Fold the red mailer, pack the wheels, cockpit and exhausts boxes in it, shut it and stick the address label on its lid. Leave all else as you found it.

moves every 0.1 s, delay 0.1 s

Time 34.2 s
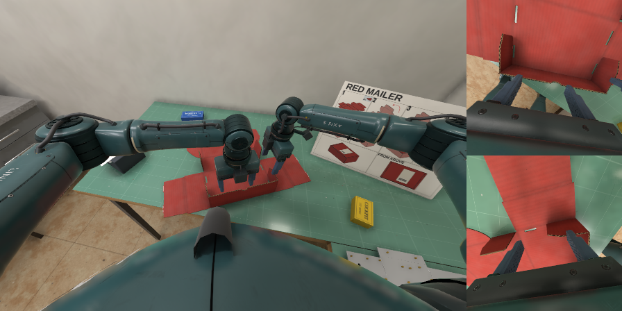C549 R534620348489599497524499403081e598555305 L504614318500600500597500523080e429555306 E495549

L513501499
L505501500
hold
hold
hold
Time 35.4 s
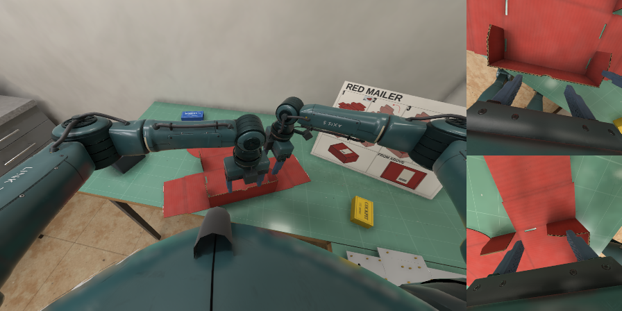C549 R534620348489599497524499403081e598555305 L509614318500600500597500523080e434555307 E495549

L502516507500498500500
L502517505500498500500
L501513502
L500511501
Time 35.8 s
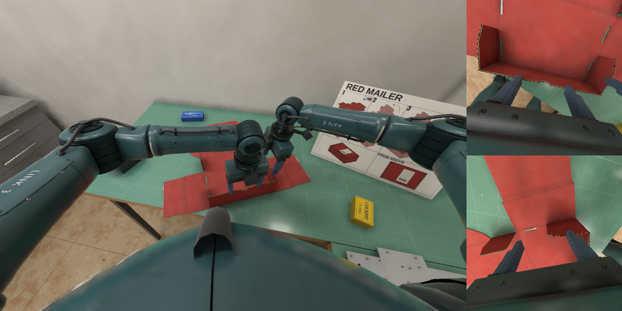C549 R534620348489599497524499403081e598555305 L509619319500600500597500526080e436557306 E495549

R502508498 L500512501
R502500499 L500513501
R500491503
R496486518501500498500
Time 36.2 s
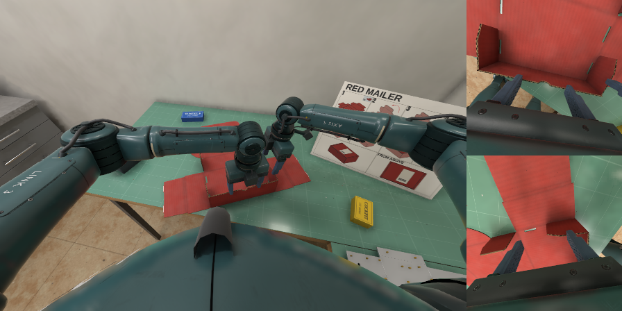C549 R534619348490599497524499403082e598555305 L510619320500600500597500526081e436558307 E495549

R491486536502499496500
R487493548502499495500
R486500551502499494500
R488502545501499495500
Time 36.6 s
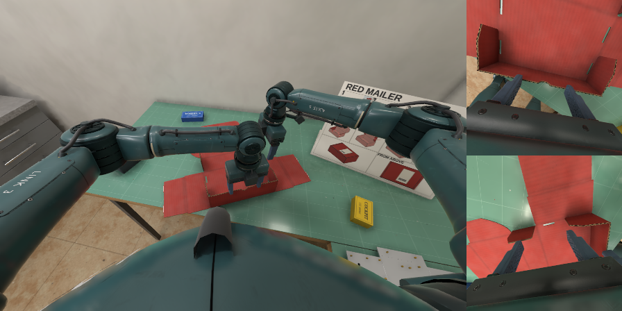C549 R529615365497600499525500403082e583552313 L509619320500600500597500526081e436558307 E495549

R492502533501499496500
R496501519
hold
hold
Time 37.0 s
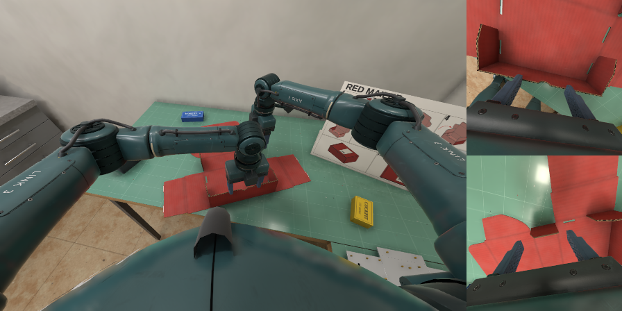C549 R527615374500600499526499403082e573551316 L510619320500600500597500526081e436558307 E495549

hold
hold
R501502502
R501503503
hold
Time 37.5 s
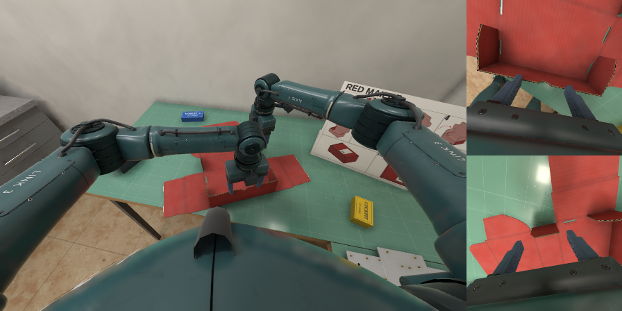C549 R527615374500600500526500404082e573551316 L509619320500600500597500526081e436558307 E495549

hold
hold
R500515500
R500529500
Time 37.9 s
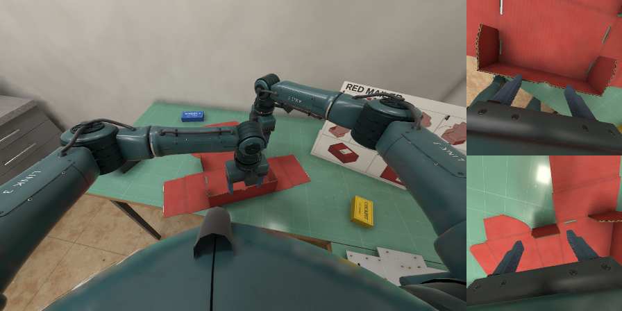C549 R527616374500600500526500404082e572552316 L510619320500600500597500526081e436558307 E495549

R500536499
R501533499
R502521496
R502506493
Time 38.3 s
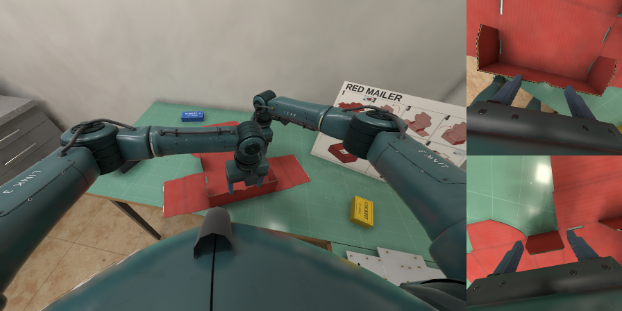C549 R527629373500600500526500403082e570557315 L510619320500600500597500526081e436558307 E495549

R503495493
R504489493
R504487489
R505487485
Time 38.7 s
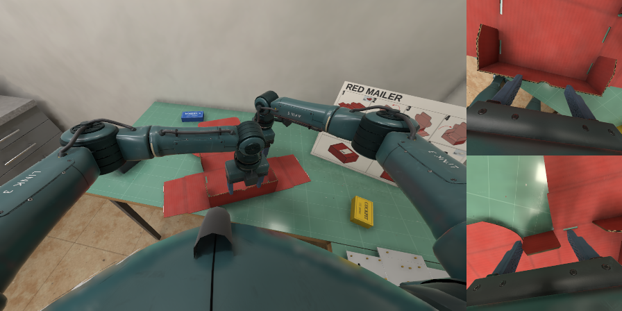C549 R528626370500600501526501403084e575557314 L510619320500600500597500526081e436558307 E495549

R506488481
R507490477
R508493473
R509497471
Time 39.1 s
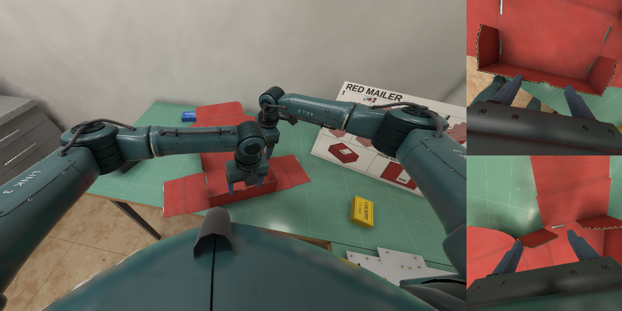C549 R530619362499600503526503404084e585553312 L510619320500600500597500526081e436558307 E495549

R509501470
R509506470
R509510471
R508513475
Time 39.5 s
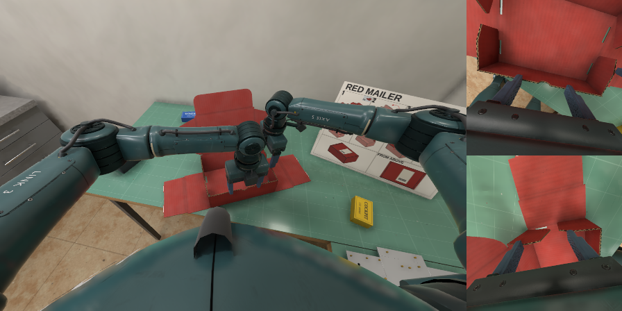C549 R533618351500600503526503404083e594553308 L510619320500600500597500526081e436558307 E495549

R506516484
R504517492
R503516494
R504515492
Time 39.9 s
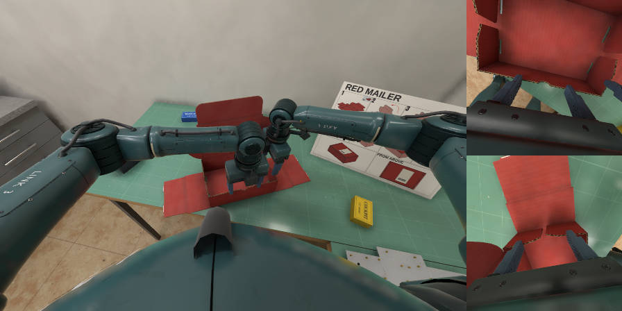C548 R534620348499600503526503404081e596554307 L510619320500600501597500526081e436558307 E495549

hold
hold
R503515493
hold
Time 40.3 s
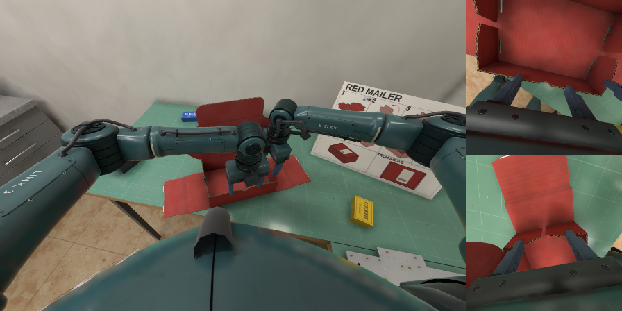C548 R534620347500600502526502404080e597554306 L510619320500600500597500526081e436558307 E495549

R503515494498500500497 L499511503500500500460
R502515493 L499503503500500500460
R501515494 L497493502500500500460
L486484502500500500460e484489501
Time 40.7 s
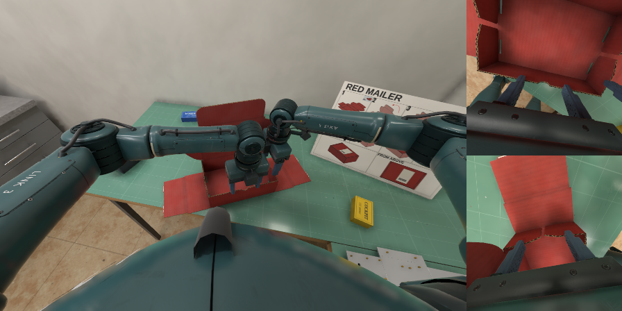C549 R534620346499600501526501404076e596554306 L509619319500600500597500526065e436558306 E495549

L475479502500500499460e473485500
L461488503500500500460
L452498504500500500460
L448503503500500500466
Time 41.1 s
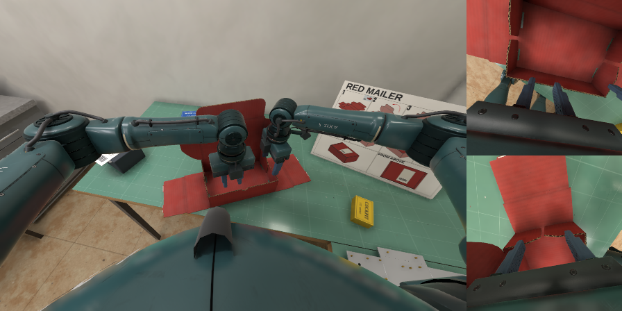C549 R534619346500600501526501404076e596554306 L497613320500600500597500526029e426553306 E495549

L448503503
R501514495499501500500 L447503503
L448503504e457493477
L448504503e460493475
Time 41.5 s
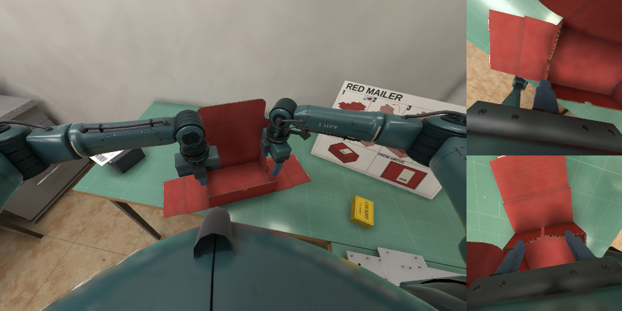C549 R534619346500600500526500404076e596554306 L474614321501600500597499526000e405553298 E495549

L448505503e463494473
R501514495 L450512500
L452518497
L454524495
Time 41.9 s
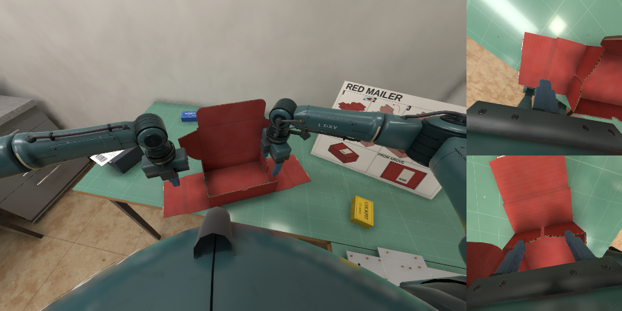C549 R534620346500600500526500403076e596554306 L453617322501600500597499526000e389551287 E495549

L457524495
L464521495
L474515496
L487508499
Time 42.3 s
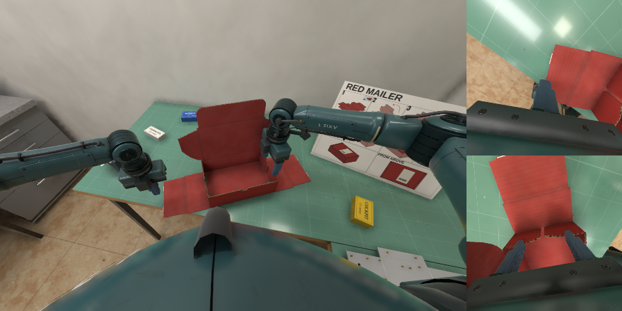C549 R534620346500600500526500403076e596554306 L436626319501600500597499526000e380553275 E495549

hold
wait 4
L501500501
hold
hold
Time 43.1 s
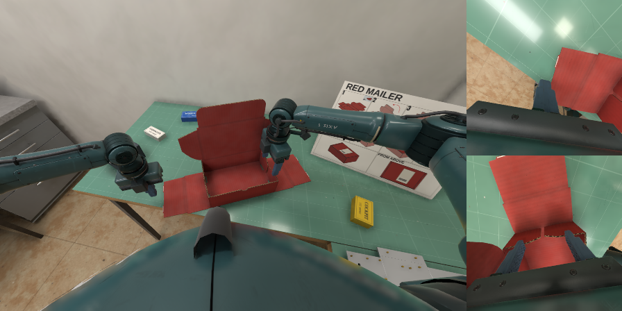C549 R534620346500600500526500403076e596554306 L434627319500600500597500526000e378553273 E495549

hold
L501512499
L501523498e504505504
L502525499e505507505
L503519501
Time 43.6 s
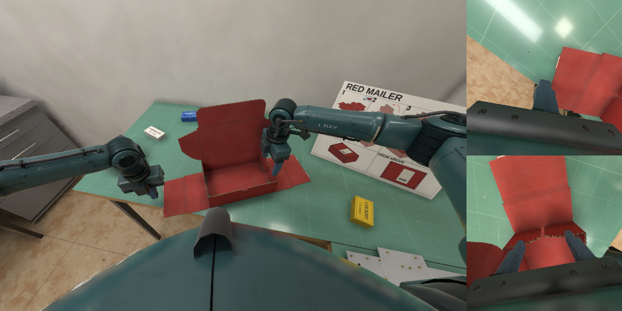C549 R534619346500600500526500403076e596554306 L435632319500600500597500526000e379554273 E495549

L505513501
L506507502
L508503503
L509501503
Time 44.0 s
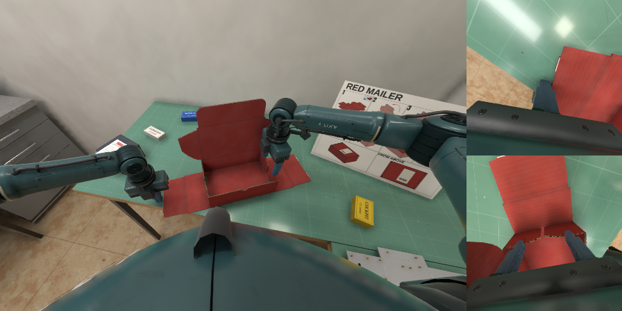C549 R534619346500600500526500403076e596554306 L437637319500600500597500526000e382557276 E495549

L507501503
hold
L506496502
L506491502
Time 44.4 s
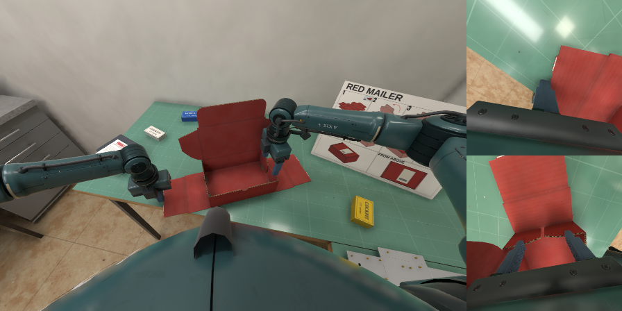C549 R534619346500600500526500403076e596554306 L438637320499600500597501526000e382557277 E495549

L507486502
L508483503
L510480503
L513477504
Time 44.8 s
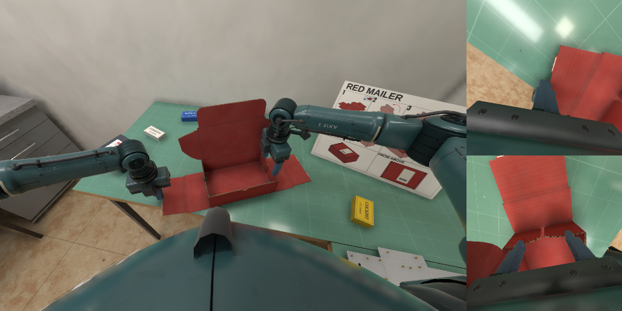C549 R534619346500600500526500403076e596554306 L438632320499600500597501526000e382554277 E495549

L516477504
L518481505
L522486506
L526491507
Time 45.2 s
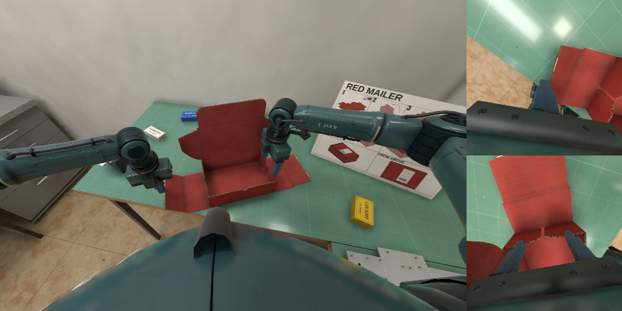C549 R534619346500600500526500403076e596554306 L443624321499600500597501526000e383553279 E495549

L530498508e519502520
L529504508e519502519
L518503505
L507501502
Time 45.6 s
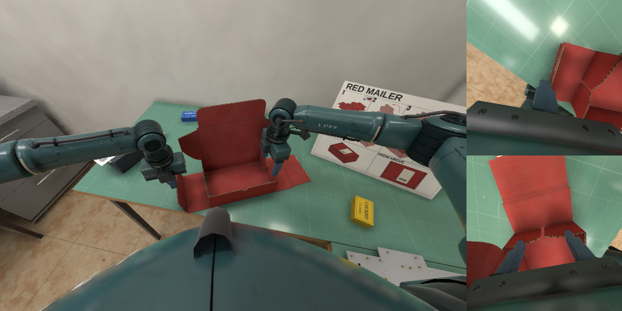C549 R533619346500600500526500403076e596554306 L454622324500600500597500526000e391553287 E495549

hold
hold
L507497502500500497540
L512492504501500494540
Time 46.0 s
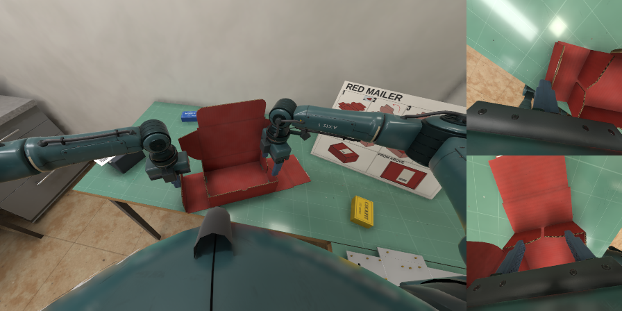C549 R534620346500600500526500403076e596554306 L455622324500600500597500526000e391553287 E495549

L516489505502500492540
L519488506503500491540
L523491507503500491540
L525496507502500491540
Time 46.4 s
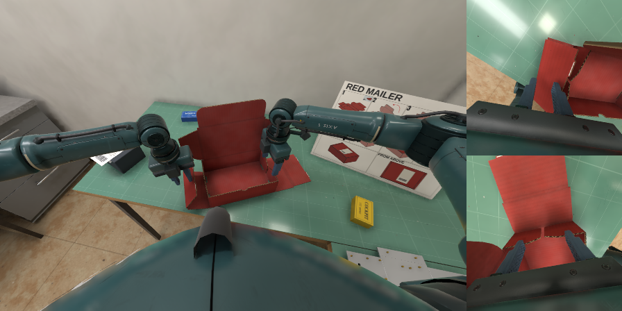C549 R534620346500600500526500403076e596554306 L462617326512599503596488525034e391553287 E495549

L524502507502500491540
L522507507502500490532
L519511506503500490500
L514513505503500491500
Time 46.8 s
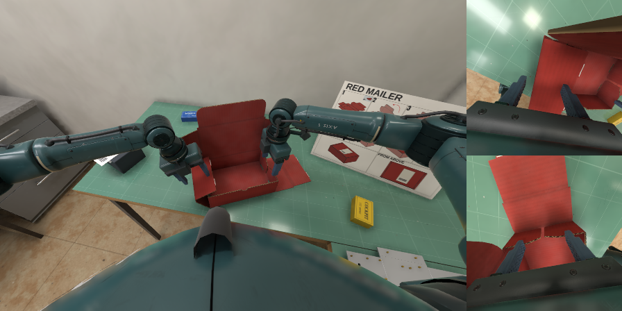C549 R534620346500600500526500403076e596554306 L473619329527596507593472525075e393558288 E495549

L509511503502500494500
L506508502
L504504501500500499500
hold
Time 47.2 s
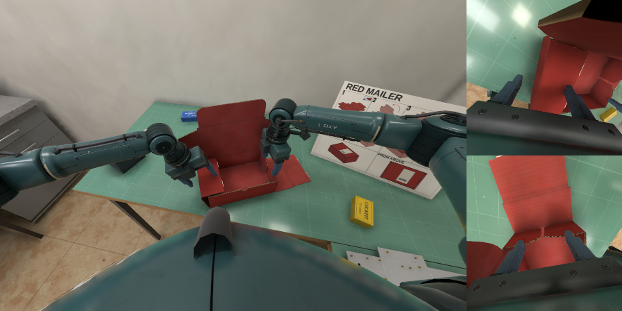C549 R534620346500600500526500403076e596554306 L476621330533594509591466524080e393560287 E495549

hold
L508499503500500500462
L515497505
L512498504
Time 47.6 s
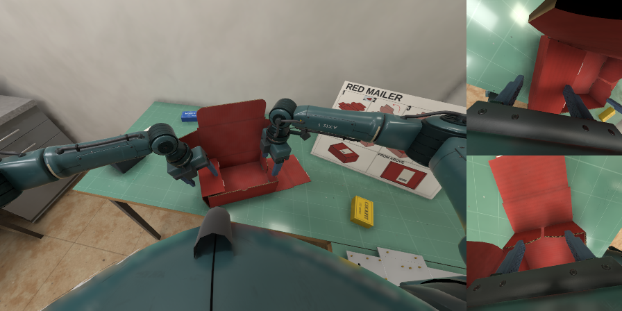C549 R534620346500600500526500403076e596554306 L479621330534594509591465524066e395561289 E495549

L504501502
L500503501
L501504501499500502500
L502510501497500508500
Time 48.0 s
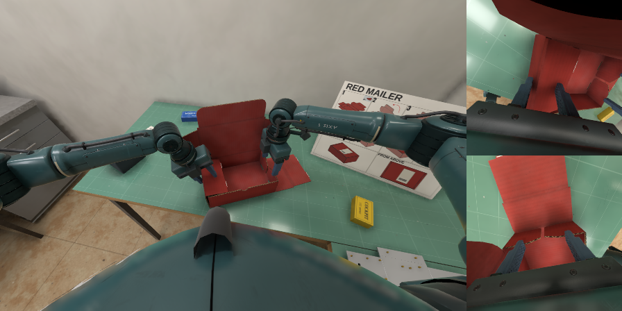C549 R534620346500600500526500403076e596554306 L480621331533594509591466524043e396561289 E495549

L502517501496500514500e524496519
L502520501495500518500
L501518501495500518500
L500516501496500515500
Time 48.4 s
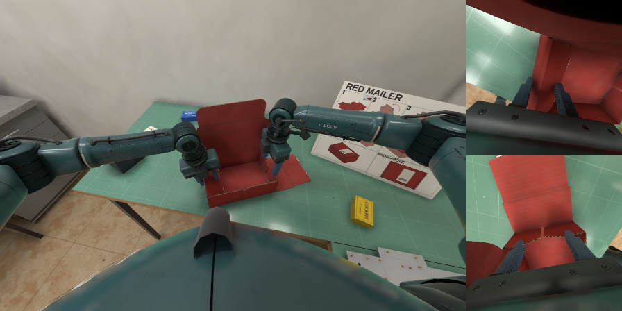C549 R533619346500600500526500403076e596554306 L480628331510599503596489526042e408560298 E495549

L500514501497500511500
L500509500498500506500
L500504500
hold
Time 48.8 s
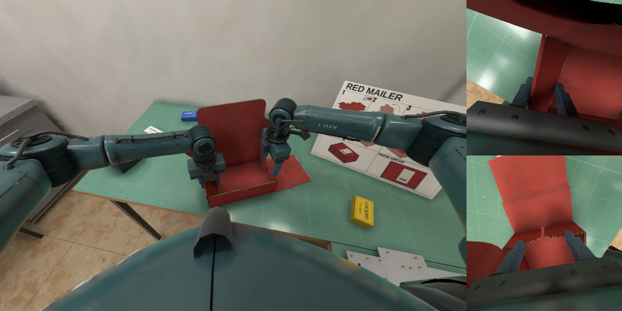C549 R533619346500600500526500403076e596554306 L480631331500600500597500526042e413560300 E495549

hold
L498501500500500500460
L495501499500500500460
L492501499500500501460
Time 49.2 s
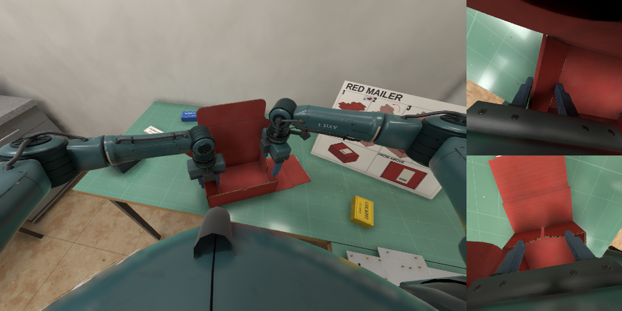C549 R533619346499600500526500403076e596554306 L479631330501600500597499526034e412560300 E495549

L492500499500500501466
L494500499
L496499500
L498499501
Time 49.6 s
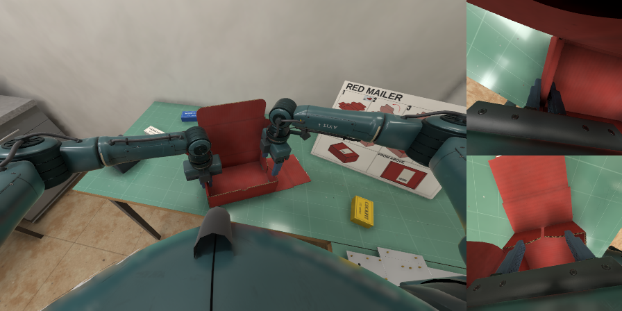C549 R534619346500600500526500403076e596554306 L477631330500600500597500525012e411560299 E495549

hold
hold
hold
hold
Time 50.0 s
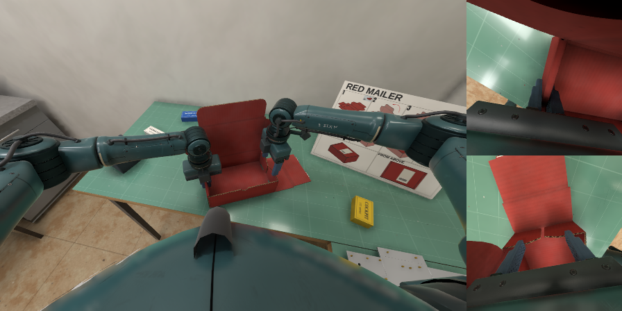C549 R534619346500600500526500403076e596554306 L477631330500600500597500525009e410560299 E495549

L499500504507500502510
L499500506515500504508
L498500507518499505500
L498501507519499505500
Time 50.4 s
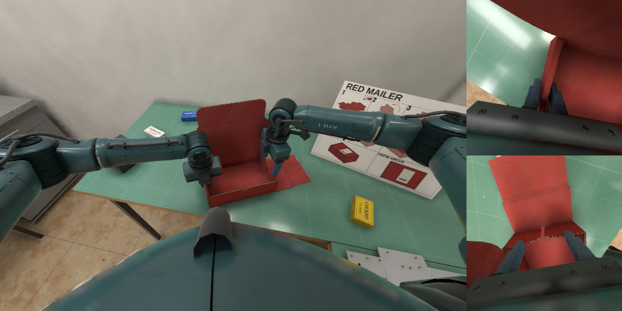C549 R533619346500600500526500403076e596554306 L477631331496598517597500525017e410560299 E495549

L498501507519500505500
L498500506518500505500e504499502
L498500507518500506500
L498499507517500505500
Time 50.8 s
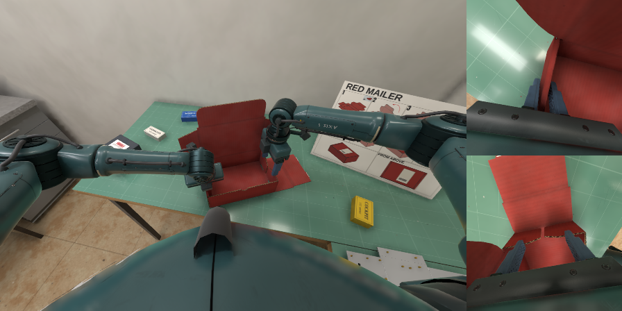C549 R533620346499600500526500403076e596554306 L476630334489590543597500525017e411560299 E495549

L498500504511500503500
hold
hold
L499501501500500501496
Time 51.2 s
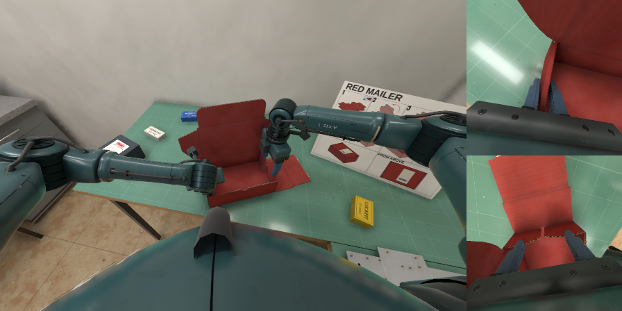C549 R533619346499600500526500403076e596554306 L476630335488585551597499525017e411561299 E495549

hold
L499502501500499501496
L498501501499499501495
hold
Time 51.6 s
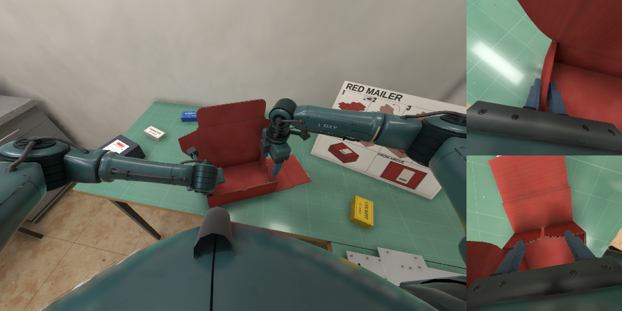C549 R533619346499600500526500403076e596554306 L476630335487585551597500525013e412561299 E495549

L499501501
hold
L499502501500500500496
L499503501
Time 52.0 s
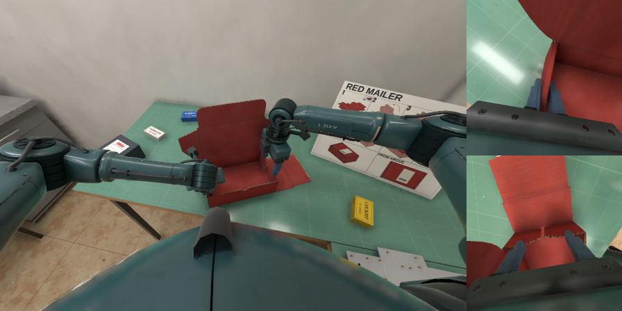C549 R533619346500600500526500403076e596554306 L476630335487585551597499525012e411561299 E495549

L500507501
L500511501
L500514501499500501497
L500516500
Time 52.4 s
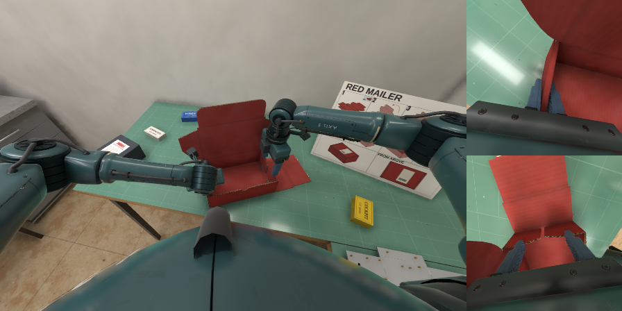C549 R534620346500600500526500403076e596554306 L476631335487584552597500526011e412562299 E495549

L501517500499500500497
L501517500
L501519500
L501520500
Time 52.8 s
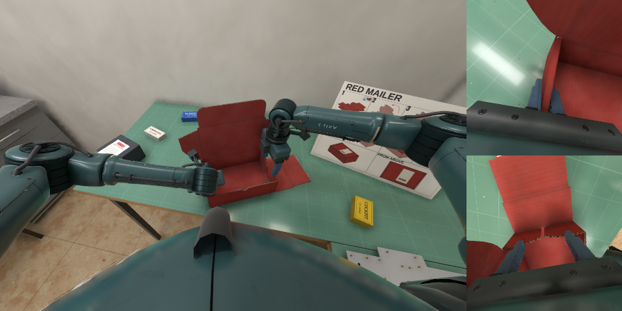C548 R534620346500600501526501403075e596554307 L475633335486584552597500526010e412563299 E495549

L501520500
hold
L501517501501501500497
hold
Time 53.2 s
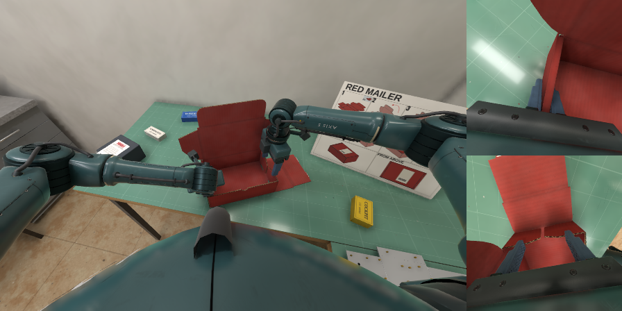C548 R533620346500600500526500403076e596554307 L475634335487585550597500526010e412564299 E495549

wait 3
R502506497500499500460 L501511501501501501495e503502501
R502497497500497500460 L501506501e502500501
R503486499501493500460 L501505501e502501500
R504479502501488500460
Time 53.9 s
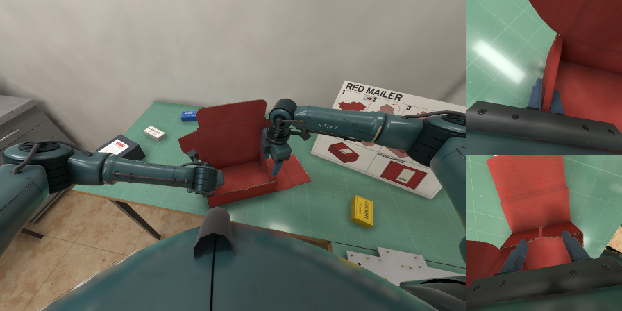C549 R534619344500600499528499404061e597553306 L475634334486586550597500526009e412562299 E495549

R508484503500484500460
R513494505500482500460
R518500506500482500465
R520502506500482500500
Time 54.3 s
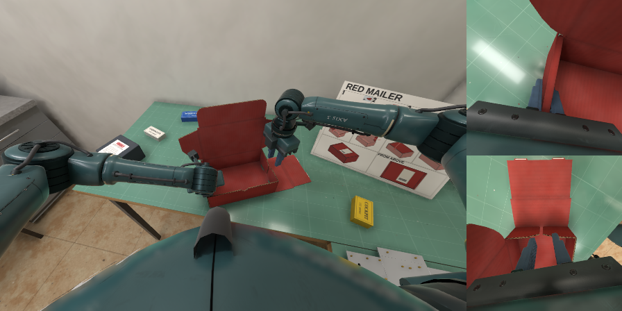C549 R537613345500600500548500412026e599550305 L475634334487586550597500525009e412563299 E495549

R521503506500481500500
R521503506500481500500
R521503506500482500500
R521504506500482500500
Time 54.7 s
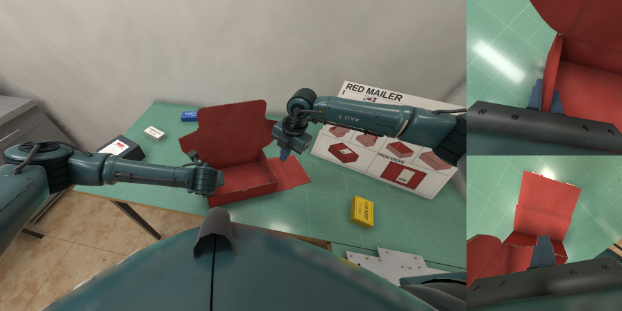C549 R546613348500600500570500428000e604549302 L475634334487586550597500525009e412563298 E495549

R520505506499481500500
R519506506499481500500
R519508506500481500500
R518510507500481500500
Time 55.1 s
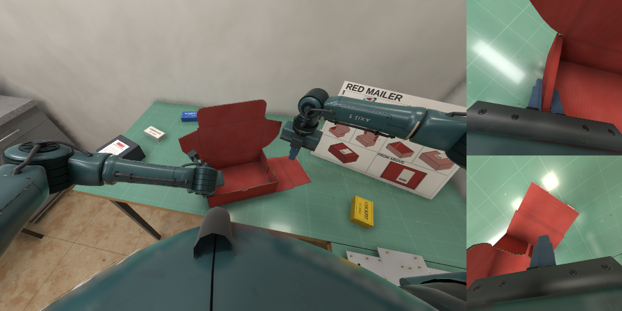C549 R554615350500600500586500450000e607549299 L475634334487586550597500525009e412563298 E495549

R518511507500481500500
R517512507500481500500
R517512507500482500500
R517511508500482500500 L500505501502499500500
